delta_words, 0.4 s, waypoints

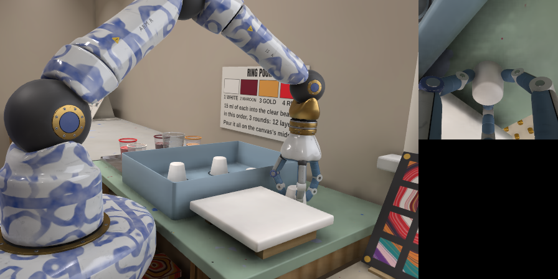R 211 260 716, -1 100 0, 79 1 -61, 43, tips 0 -31 146, 26 15 147, -24 14 146. Base. Camera 290, 1 18 98, 100 -4 0

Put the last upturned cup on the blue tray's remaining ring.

R up 10 close 15t500506498i492494497m506496498 B500500500
